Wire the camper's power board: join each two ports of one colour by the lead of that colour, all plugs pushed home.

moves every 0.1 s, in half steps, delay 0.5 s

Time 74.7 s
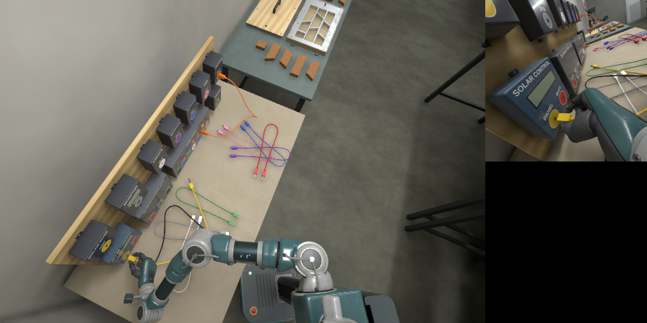C566 R411778256421549537543500590000t513539623i515564625m507545563r490543556l478542550e484712264

R480496508500500502500
R478496510
Rt509537476i511451471
hold
hold
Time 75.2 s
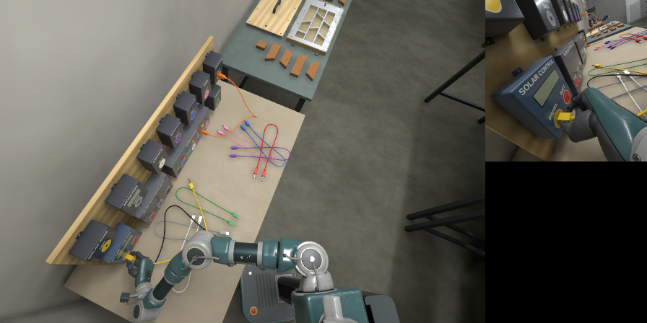C566 R408777257422550538543500590000t513541622i515566625m507545563r490543556l478542550e484712262

hold
R496498500t509532480i510453475m500500501r500499501l500500501
R508498492t506514493i505470489m500499505r500498504l501498503
R508498492502498502500t503492502i501492499m500498508r500498507l501497505
R506492494t502484503i499502500m499500506r500498508l501498507
R510480490t502484502i494504500m499500506r500499507l500499507
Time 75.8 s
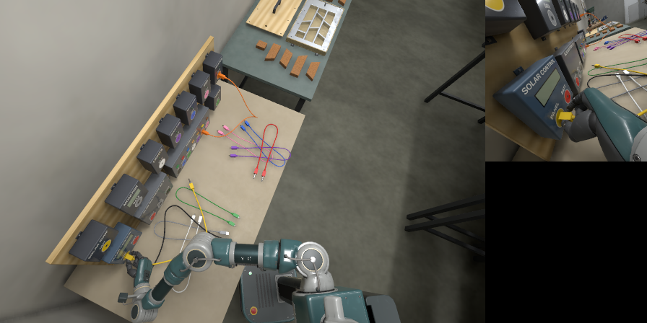C566 R407777256422550538544500590000t511543621i515567625m507545563r490543556l478542550e484713261

R518472492500500502500m500500505r500499506
R536464515498506498500t500496500i497500499r500500503l500500504
R555460541498512496500i499499499r500500501l501500502
R567474571496518494500t500501500i500499500r500500499l501500500
R568496593494522490500
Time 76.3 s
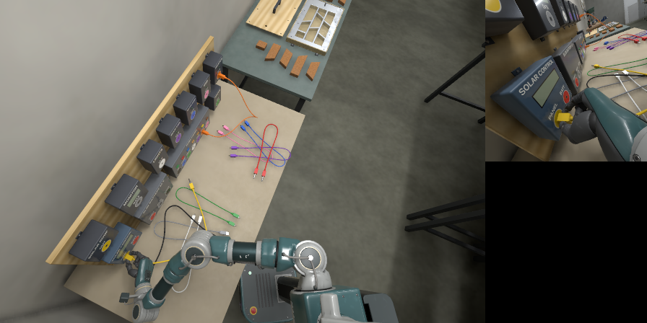C566 R408777257422550538544500590002t514537623i519566626m507543569r490541560l479539554e483712262

R568510603494524490500l500500499
R566514603494524490500l500500499
R566516601492524490500
R568518601492522490500
R568520601492520490500
